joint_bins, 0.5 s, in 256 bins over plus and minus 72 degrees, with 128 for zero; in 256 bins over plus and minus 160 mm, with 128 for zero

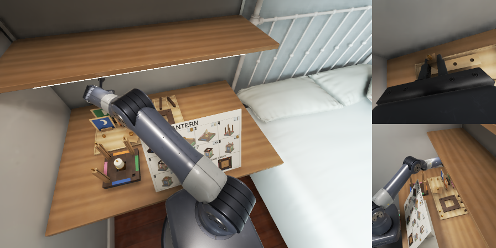R joints -35 73 33 -37 40 56, 756 377 124, 71 2 -71, 1 -100 -1, 17. Torso joints 468. Base. Camera 13 134 735, 58 -17 -80, -28 -96 0

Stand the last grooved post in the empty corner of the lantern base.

127 124 128 131 130 125 1 128 128 128 128
